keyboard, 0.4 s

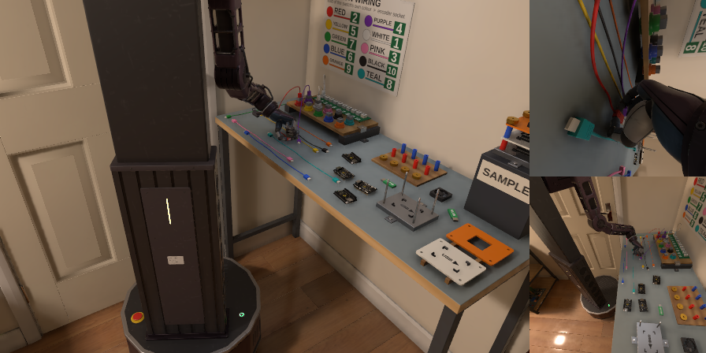R 93 645 1270, 16 77 -62, 97 -1 25, 3, tips 14 27 90, 15 48 90, 6 37 53, -8 36 47, -18 35 43. Base. Camera 1446, 0 53 85, 100 -1 0

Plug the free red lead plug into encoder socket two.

> r1 s1 k10 l2 x3
